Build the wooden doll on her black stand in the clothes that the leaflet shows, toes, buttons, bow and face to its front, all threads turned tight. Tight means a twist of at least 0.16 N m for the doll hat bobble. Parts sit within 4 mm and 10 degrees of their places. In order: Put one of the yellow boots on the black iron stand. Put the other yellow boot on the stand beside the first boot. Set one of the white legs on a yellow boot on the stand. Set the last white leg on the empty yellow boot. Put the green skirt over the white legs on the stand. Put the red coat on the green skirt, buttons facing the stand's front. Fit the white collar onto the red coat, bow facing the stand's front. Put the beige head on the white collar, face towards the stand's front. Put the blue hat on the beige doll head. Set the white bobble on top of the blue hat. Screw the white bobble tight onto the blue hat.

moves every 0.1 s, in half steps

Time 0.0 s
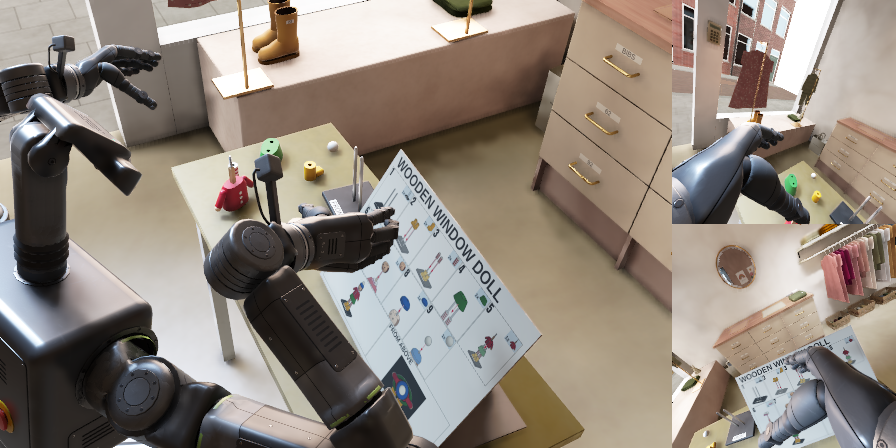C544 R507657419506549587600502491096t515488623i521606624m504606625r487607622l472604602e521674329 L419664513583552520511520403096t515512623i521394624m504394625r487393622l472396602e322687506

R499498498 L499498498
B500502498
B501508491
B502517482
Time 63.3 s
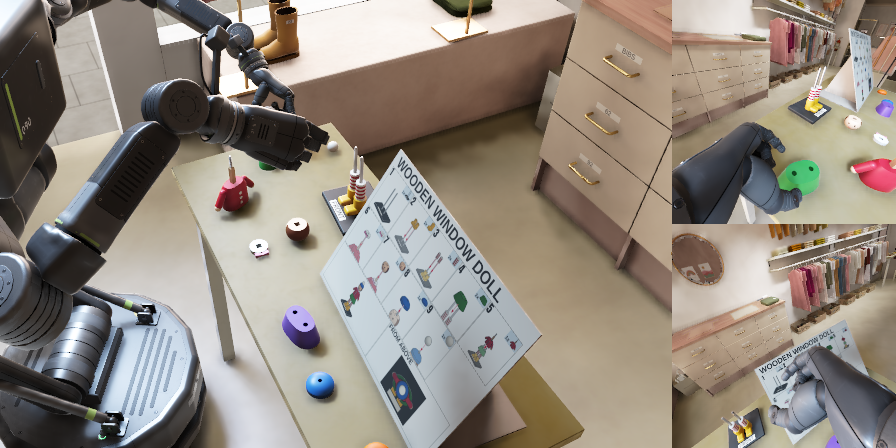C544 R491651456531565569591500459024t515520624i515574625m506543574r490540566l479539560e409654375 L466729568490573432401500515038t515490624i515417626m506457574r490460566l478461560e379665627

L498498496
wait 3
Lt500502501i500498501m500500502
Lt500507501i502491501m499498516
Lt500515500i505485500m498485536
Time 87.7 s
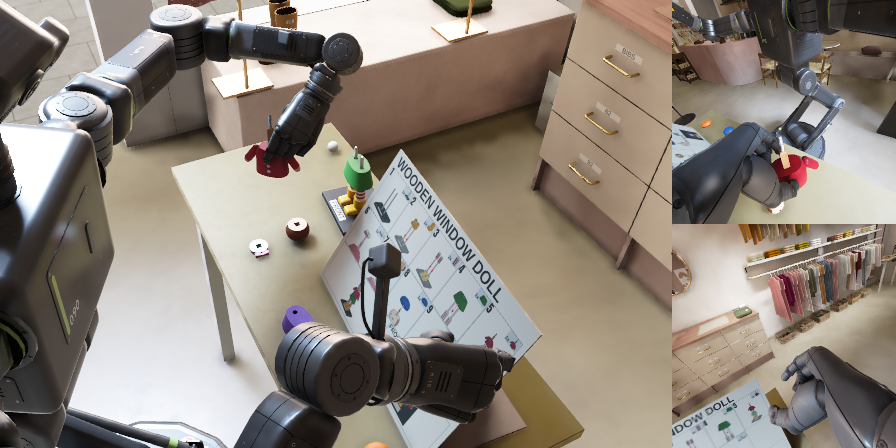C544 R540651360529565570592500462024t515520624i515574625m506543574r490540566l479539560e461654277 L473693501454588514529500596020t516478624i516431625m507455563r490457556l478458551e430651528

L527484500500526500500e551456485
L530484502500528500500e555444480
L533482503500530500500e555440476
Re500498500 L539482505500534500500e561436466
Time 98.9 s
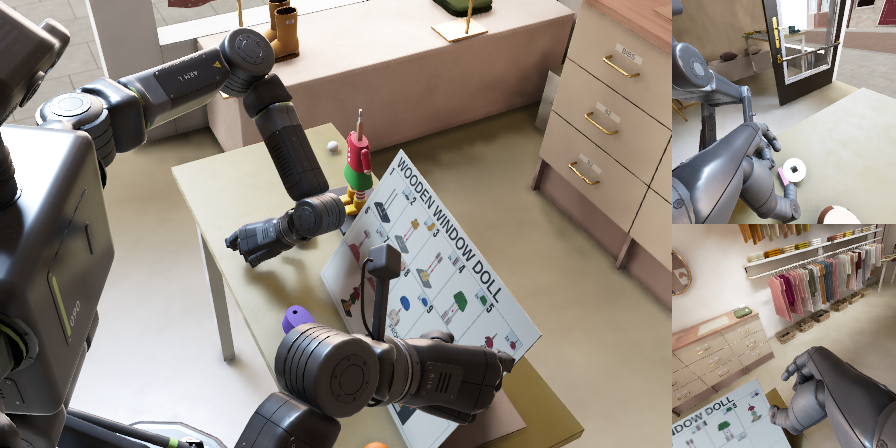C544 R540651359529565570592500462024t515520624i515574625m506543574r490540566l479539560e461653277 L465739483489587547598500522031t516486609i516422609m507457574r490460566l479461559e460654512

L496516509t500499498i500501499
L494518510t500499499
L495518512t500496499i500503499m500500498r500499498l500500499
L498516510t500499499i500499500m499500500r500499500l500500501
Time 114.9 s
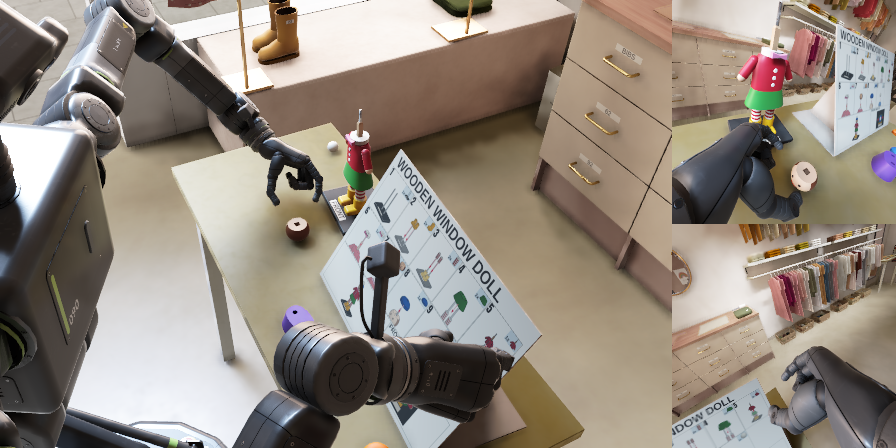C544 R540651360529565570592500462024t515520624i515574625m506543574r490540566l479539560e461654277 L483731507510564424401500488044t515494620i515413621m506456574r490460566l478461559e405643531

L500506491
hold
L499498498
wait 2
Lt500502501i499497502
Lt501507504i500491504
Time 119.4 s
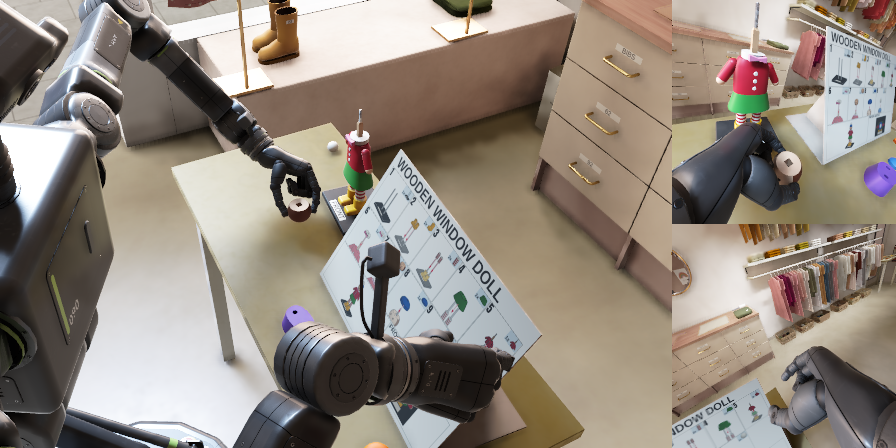C544 R540651360529565570592500462024t515520624i515574625m506543574r490540566l479539560e461654277 L485728497515565425402500480026t515481624i515424625m506456567r490460560l479461554e402638531

L509418518500462500500
L510424519499462498500m500500497l500499498
L508430520500462500500
L509432518500464500500m500499498r499499499l500499499
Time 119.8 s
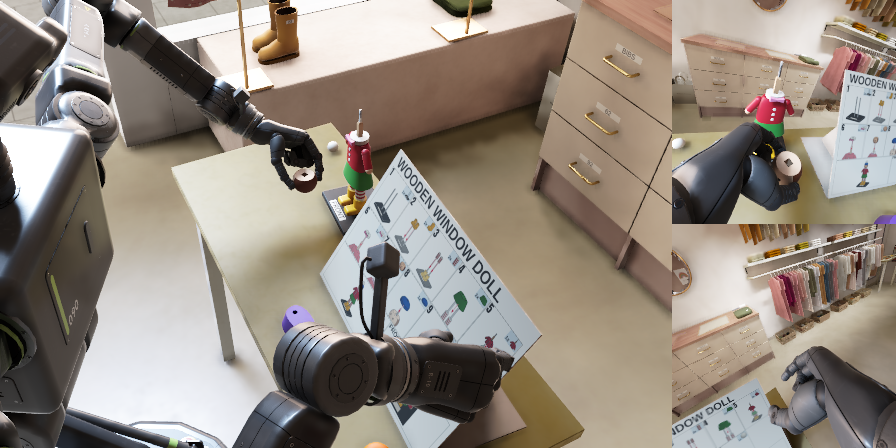C544 R540651360529565570592500462024t515520624i515574625m506543574r490540566l479539560e461654277 L487712502535565432411500454026t515481624i515424625m506456564r490459557l479460552e388632528

L508434516498464501500
L508436516497462499500
L509436518499462498500r500498499l500499499e435574480
L511436517502462499500e460564485
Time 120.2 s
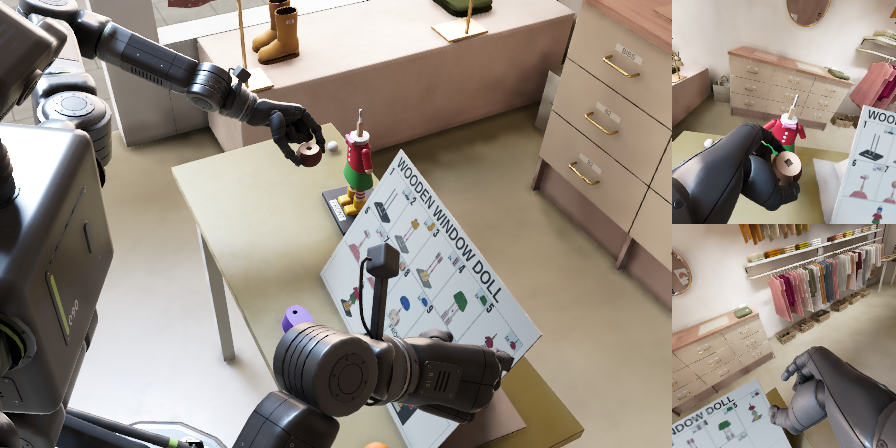C544 R540651360529565570592500462024t515520624i515574625m506543574r490540566l479539560e461654277 L490697506553564444428499431026t515481624i515424625m506455562r490458556l478460551e373642524

L514436518501462502500
L514434518500462500500
L512436519500462500500
L515434519502460499500
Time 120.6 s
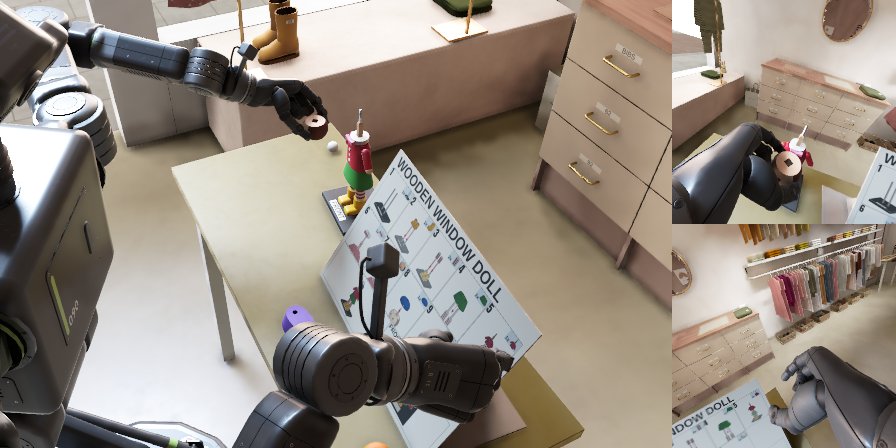C544 R540651360529565570592500462024t515520624i515574625m506543574r490540566l479539560e461654277 L493685511566564461449499414026t515481624i515424625m506455562r490457556l478459551e371650523

L516434518500460500500
L525436518500462500500
L537442515500464500500
L554452508500464500500
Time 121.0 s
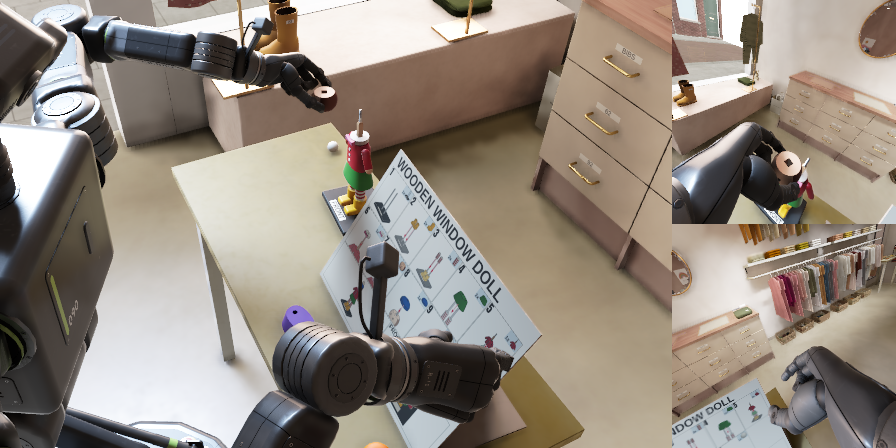C544 R540651360529565570592500462024t515520624i515574625m506543574r490540566l479539560e461654277 L498672516574564479474499403026t515481624i515424625m506455562r490457556l478459551e382650527

L567466499500464500500
L568484492500468500500
L555506489501476502500
L534520491501484502500
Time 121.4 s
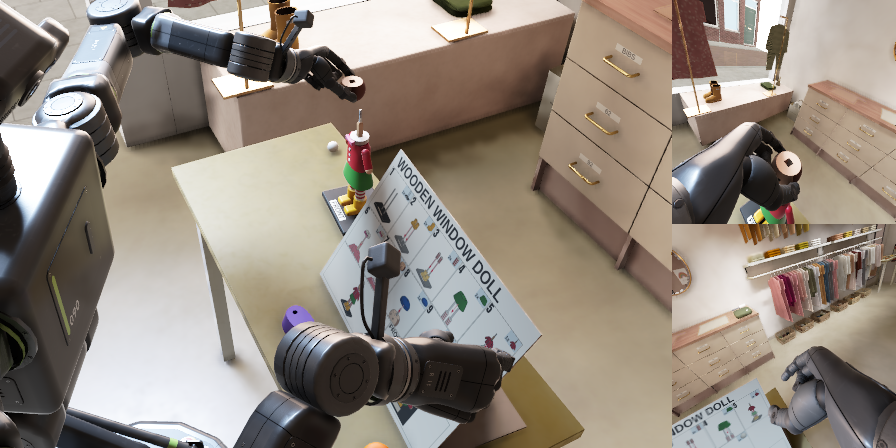C544 R540651360529565570592500462024t515520624i515574625m506543574r490540566l479539560e461654277 L510668516577564494494499400026t515481624i515424625m506455562r490457556l478459551e406647531

L513526495502490499500
L504522498502494499500
hold
hold
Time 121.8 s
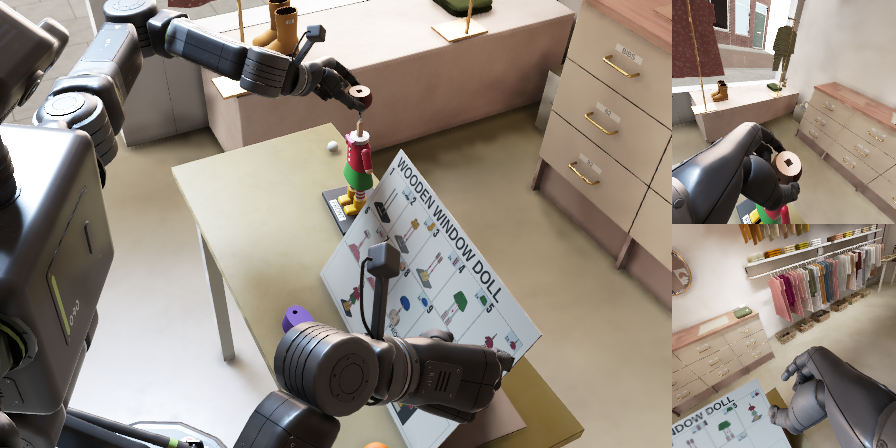C544 R540651360529565570592500462024t515520624i515574625m506543574r490540566l479539560e461654277 L513673516577564500500500400026t515481624i515424625m506455562r490457556l478459551e410647531

hold
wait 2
L501502497497496504500
L505510497497492506500
L504524495498494505500
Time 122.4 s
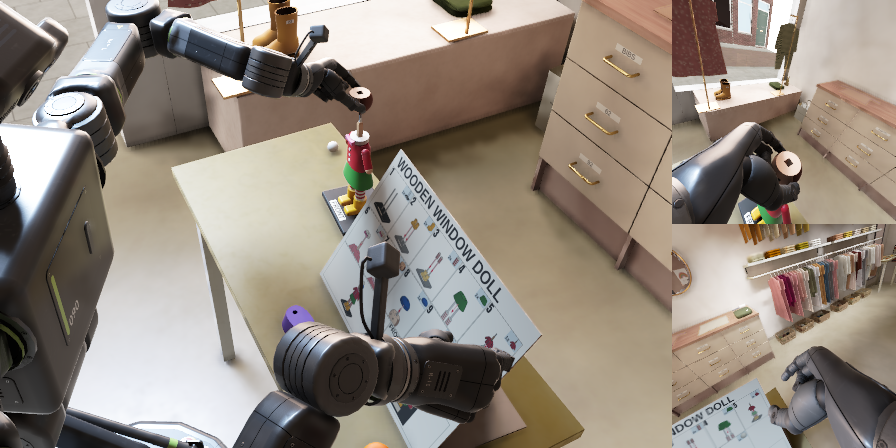C544 R540651360529565570592500462024t515520624i515574625m506543574r490540566l479539560e461654277 L514674515575566501503498400026t515481624i515424625m506455562r490457556l478459551e413647531

L501536497
L499536498
L497528499
L497522499500498500500
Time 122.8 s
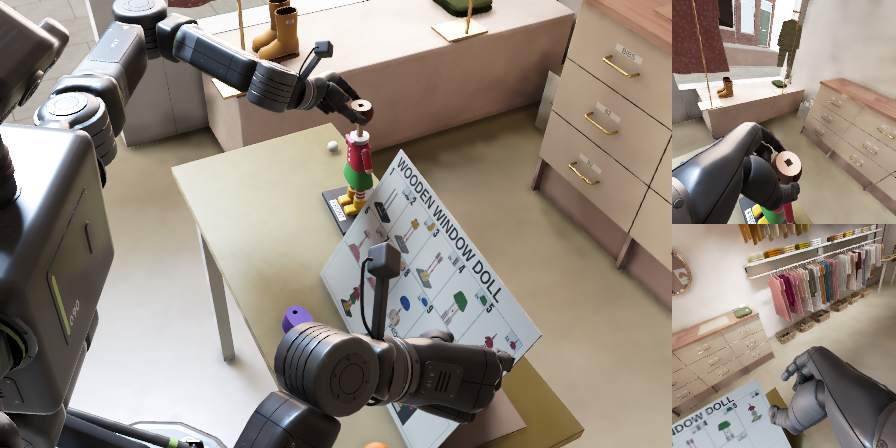C544 R540651360529565570592500462024t515520624i515574625m506543574r490540566l479539560e461654277 L514681515575567502504498400026t515481624i515424625m506455562r490457556l478459551e414647531

L498522496500496500500
L500526496500490500500
L498530496500484500500
L499526498500484500500
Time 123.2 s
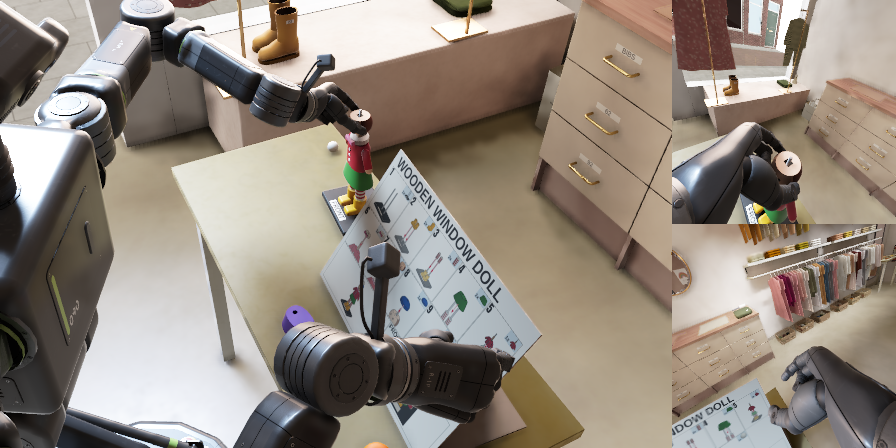C544 R540651360529565570592500462024t515520624i515574625m506543574r490540566l479539560e461654277 L514687515574567506510498401026t515481624i515424625m506455562r490457556l478459551e418648531

L499518498501490502500
L498508496501494502500
hold
hold
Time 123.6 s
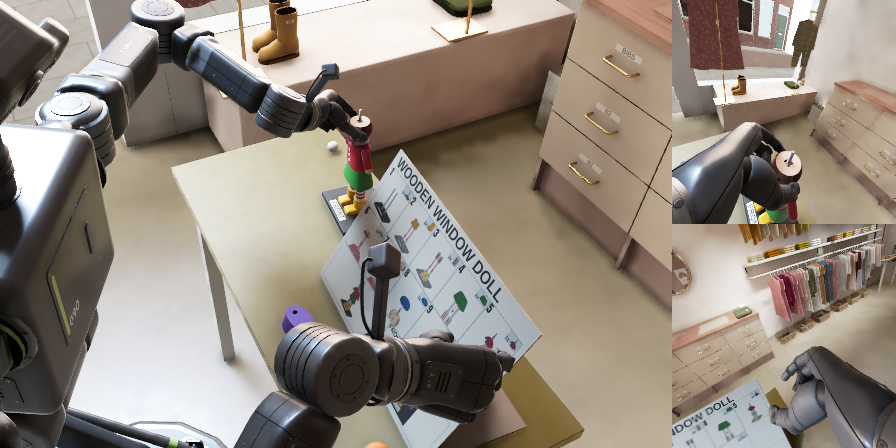C544 R540651360529565570592500462024t515520624i515574625m506543574r490540566l479539560e461654277 L514690515573567511516499401026t515481624i515424625m506455562r490457556l478459551e421648530

hold
Lt500495500i500505500
Lt499500500i499500500
Lt500501500i500499500
Lt500502500i500499500
Lt500502500i500498500
Lt500503500i500497500
Lt500509500i500492500m500501504r500501504l500501501
Lt500509500i500492500m500501506l501502505
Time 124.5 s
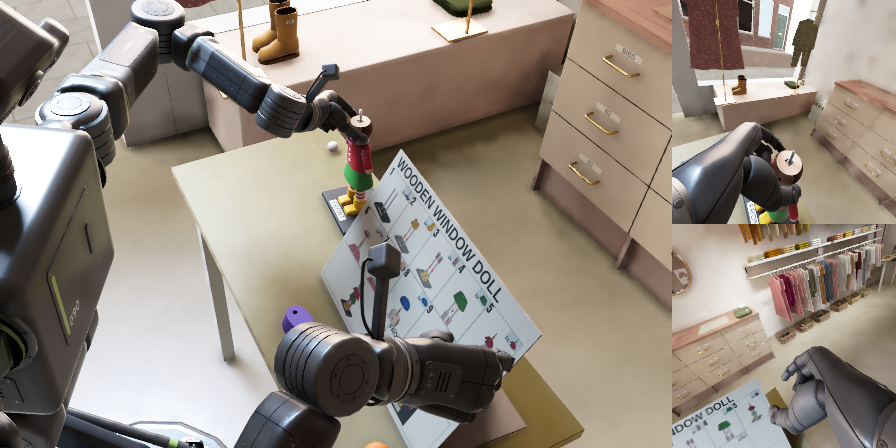C544 R540651360529565570592500462024t515520624i515574625m506543574r490540566l479539560e461654277 L514690515573567511516499401032t515485624i515420625m506455562r490457556l478459551e421648530

Lm500500506r500502507l500501504
Lm500500506l501501506
Lm500500506r500499503
Lr500500502l501500504
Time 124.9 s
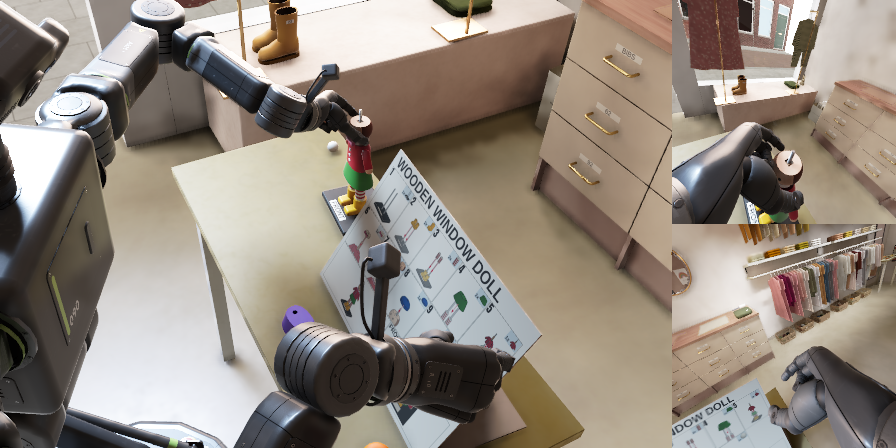C544 R540651360529565570592500462024t515520624i515574625m506543574r490540566l479539560e461654277 L514690515573567511516499401043t515493624i515413625m506456570r490459563l479461556e421648530

Lr500500502l500500502
L497496499
L493492499
L484484499r500501501
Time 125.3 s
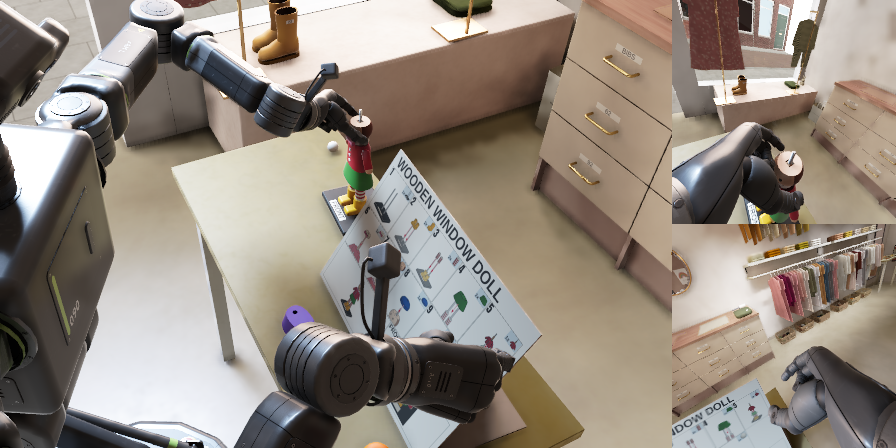C544 R540651360529565570592500462024t515520624i515574625m506543574r490540566l479539560e461654277 L513689515573567511516499401043t515493624i515413625m506456574r490459565l478461559e420648530

L472476499499502498500
L462466497499504498500
L461454491500510500500
L466438482501516502500
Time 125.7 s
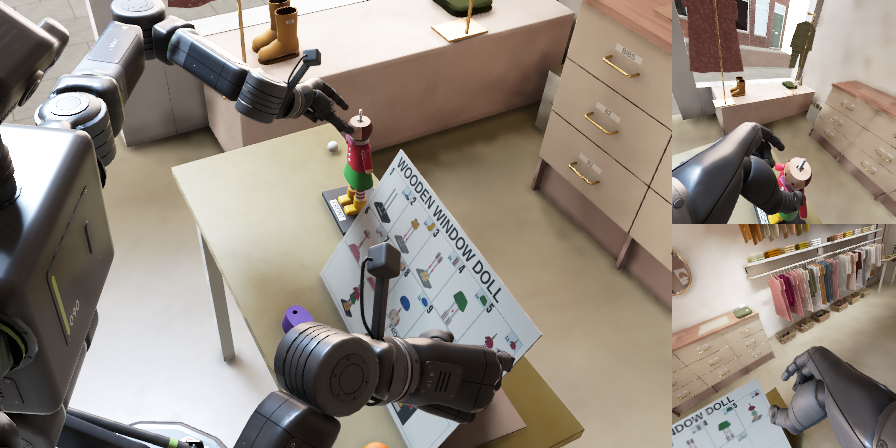C544 R540651360529565570592500462024t515520624i515574625m506543574r490540566l479539560e461654277 L506682514574567507511498401043t515493624i515413625m506456574r490460566l478461559e413647531

L478426466501522502500
L496418450501526502500
L515420434500530500500
L532426423500536500500
